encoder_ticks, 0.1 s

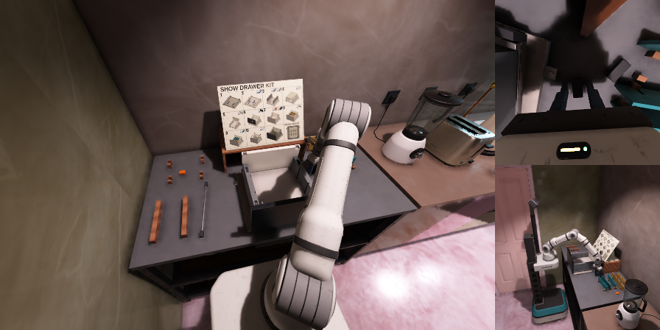R joints 34 53 83 1 44 -58, 578 -349 24, 0 1 -100, 39 -92 0, 36. Torso joints 566. Base. Camera 3 133 739, 68 -15 -71, -21 -98 0
2436,2647,2998,2054,2547,1392,36,566,0,0,2048

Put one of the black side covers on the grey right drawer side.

2436,2648,2997,2054,2548,1398,0,566,0,0,2048
